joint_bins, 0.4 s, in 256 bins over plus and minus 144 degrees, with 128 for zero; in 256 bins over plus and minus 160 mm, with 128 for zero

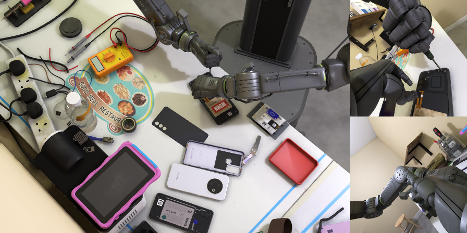R joints 28 60 -81 110 26 40 101, 330 -68 140, -31 95 10, 95 29 13, 0, tips 58 78 67, 19 37 50, 4 35 44, -10 35 40, -24 33 47. L joints 44 15 -70 88 72 -49 -36, 426 -118 38, 0 -20 -98, 0 98 -20, 6, tips 12 -26 104, 13 -52 106, 5 -36 63, -8 -34 56, -18 -33 50. Torso joints 717. Base. Camera 1045 67 1380, -36 -16 -92, -34 94 -3

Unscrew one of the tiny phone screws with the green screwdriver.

99 107 153 134 165 132 69 0 128 128 128 128 128 128 128 128 128 128 128 128 128 128 128 128 128 128 128 128 128 128 18 128 128 128 128 128 128 128 128 128 128 128 128 128 128 128 127 128 128 128
